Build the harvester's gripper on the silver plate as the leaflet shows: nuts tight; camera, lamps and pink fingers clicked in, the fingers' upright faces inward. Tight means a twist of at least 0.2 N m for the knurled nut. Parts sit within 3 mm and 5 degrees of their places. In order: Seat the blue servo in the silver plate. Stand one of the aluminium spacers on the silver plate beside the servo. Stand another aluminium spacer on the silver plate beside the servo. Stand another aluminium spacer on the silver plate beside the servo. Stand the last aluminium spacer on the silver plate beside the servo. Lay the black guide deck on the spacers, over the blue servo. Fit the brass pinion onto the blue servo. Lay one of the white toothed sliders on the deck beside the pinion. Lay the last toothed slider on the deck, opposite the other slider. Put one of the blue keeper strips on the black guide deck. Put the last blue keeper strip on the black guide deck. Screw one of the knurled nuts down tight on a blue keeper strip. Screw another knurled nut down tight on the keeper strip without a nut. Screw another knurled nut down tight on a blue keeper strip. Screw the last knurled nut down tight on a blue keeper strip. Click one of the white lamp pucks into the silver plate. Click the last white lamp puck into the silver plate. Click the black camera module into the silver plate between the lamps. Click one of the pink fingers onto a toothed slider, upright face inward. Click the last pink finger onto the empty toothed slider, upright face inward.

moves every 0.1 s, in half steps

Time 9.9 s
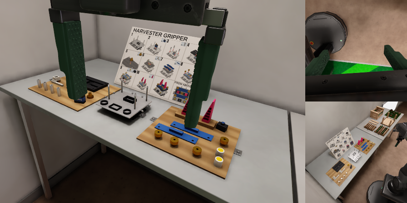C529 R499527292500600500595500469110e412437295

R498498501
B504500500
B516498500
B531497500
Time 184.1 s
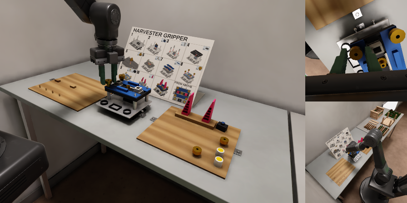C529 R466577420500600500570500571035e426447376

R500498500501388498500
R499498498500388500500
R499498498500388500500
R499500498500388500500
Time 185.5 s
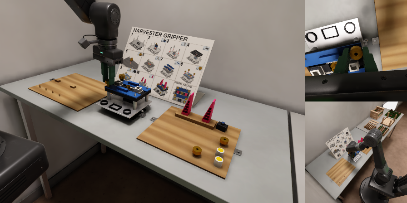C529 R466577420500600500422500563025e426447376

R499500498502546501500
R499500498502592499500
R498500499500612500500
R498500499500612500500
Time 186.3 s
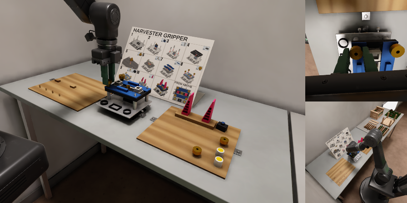C529 R466577420500600500555500583025e426447375

R498500499500614500500
R500500500500614500500
R500500500500612500500
R500500500500612500500
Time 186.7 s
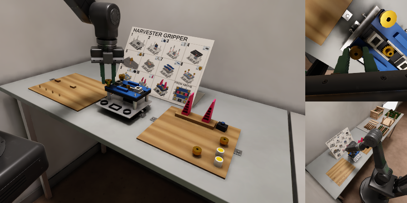C529 R466577420500600500599500514025e426447376

R500498500500612500500
R500498500500612500500
R500498500500614500500
R500498500500614500500
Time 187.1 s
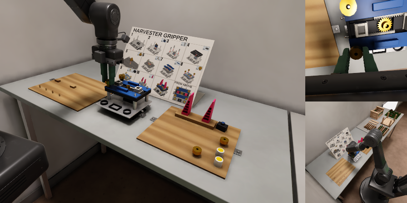C529 R466577420500600500577500436025e426447376

R500498500501612498500
R500498500501612498500
R500498500500612500500
R500498500500612500500
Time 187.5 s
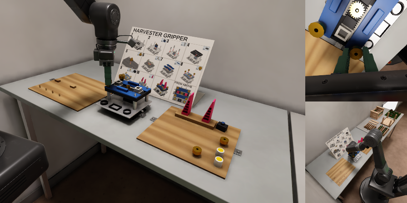C529 R466577420500600500504500400025e426447376

R500498500500612500500
R500498500501614498500
R501498498501614498500
R501498498500612500500
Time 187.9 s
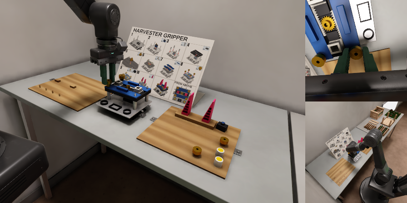C529 R466577420500600500428500430025e426447376

R501498498500612500500
R501498498500612500500
R501498498500612500500
R501498498500606500510
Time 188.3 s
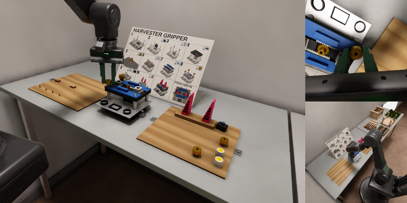C529 R466577420500600500400500506025e426447376

R501498498500566500509
R501498498500524500500
hold
R499498498500492500500
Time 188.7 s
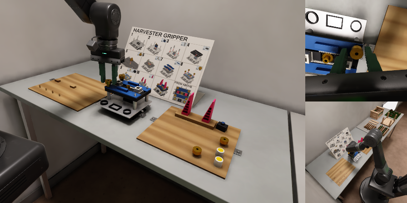C529 R466577420500600500403500525034e426447376

R496498499500454500500
R498500499501412498500
R499500498501392498500
R499498498500388500500
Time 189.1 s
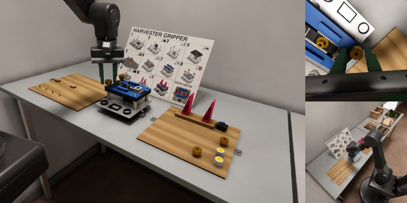C529 R466577420501600500407501462034e426447376

R499498498500388500500
R499498498500388500500
R499498498500388500500
R498498499500388500500
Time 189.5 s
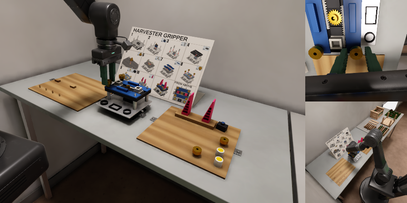C529 R466577420500600501466501406034e426447375

R498500499500388500500
R499500498500388500500
R501500498500388500500
R501498498498388499500
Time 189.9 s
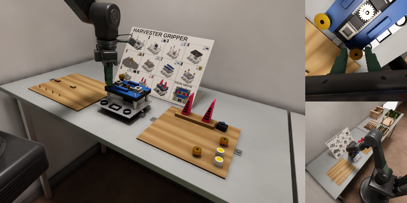C529 R466577420500600501546500411034e426447375

R498498499498388499500
R498498499500388500500
R499498498500388500500
R499498498500388500500
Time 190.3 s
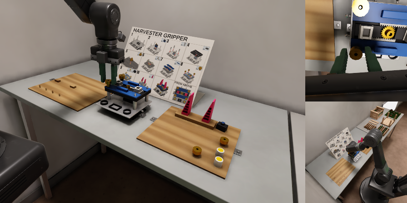C529 R466577420500600500597500475034e426447376

R499500498500388500500
R498500499500388500500
R499498498500388500500
R499498498500388500500
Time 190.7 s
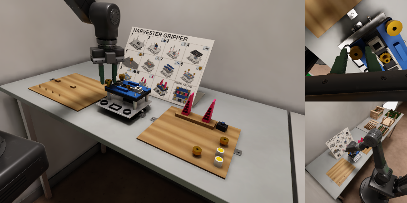C529 R466577420500600500584500555034e426447376

R501498498500388500500
R500500500500388500500
R498500499500388500500
R499498498500388500500
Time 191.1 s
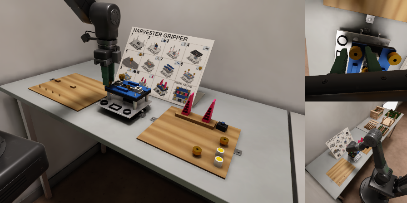C529 R466577420500600500515500599034e426447376

R499498498502388501500
R499498498502388501500
R499498498500388500500
R498498499500394500466
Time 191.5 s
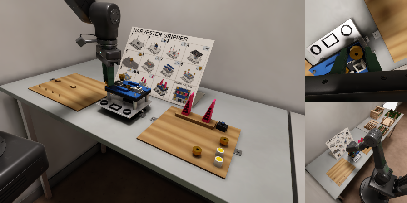C529 R466577420500600500438500578034e426447375

R500500500500432500500
R501500498500472500500
R499498498
hold
hold
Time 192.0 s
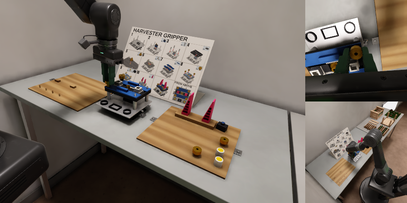C529 R466577420500600500422500563024e426447376

hold
hold
R499498498501546498500
R499498498501592498500
R499498498500612500500
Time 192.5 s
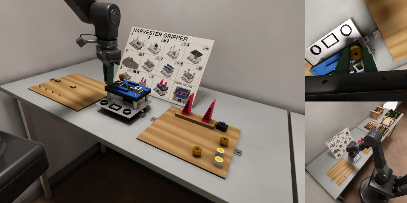C529 R466577420500600500456500590023e426447376

R499498498500614500500
R498498499500612500500
R498498499500612500500
R498498499500612500500
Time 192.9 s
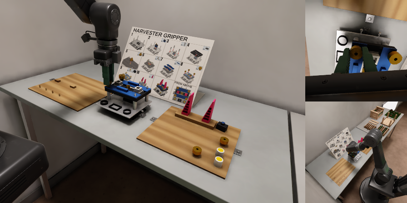C529 R466577420500600500537500593023e426447376

R498498499500612500500
R498498499500612500500
R498498499500614500500
R498498501500614500500
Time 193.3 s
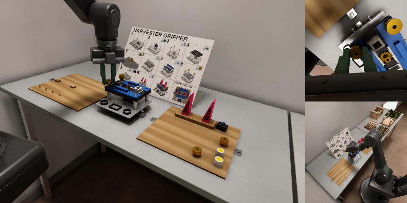C529 R466577420500600500594500534023e426447376

R499498502500612500500
R499498502500612500500
R499498502500612500500
R499496502500612500500
